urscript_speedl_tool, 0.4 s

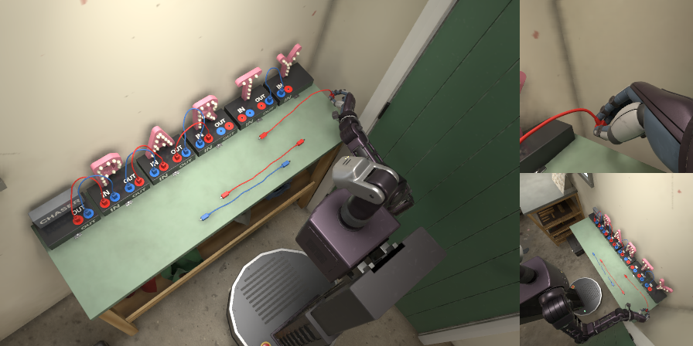R 419 1348 945, -51 53 68, 62 -32 71, 7, tips 12 27 105, 19 46 105, 5 48 106, -9 36 47, -18 35 42. Base. Camera 2285, 10 90 42, 99 -11 0

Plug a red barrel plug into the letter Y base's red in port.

speedl(in_tool([0.000, 0.000, 0.000, 0.00, 0.00, 0.00]), a=5)
rq_move(255)
set_thumb([0.000, 0.000, 0.000])
set_index([0.000, 0.000, 0.000])
set_middle([0.000, 0.000, 0.000])
set_ring([0.000, 0.000, 0.000])
set_little([0.000, 0.000, 0.000])
set_base([0.000, -0.024, 0.000])
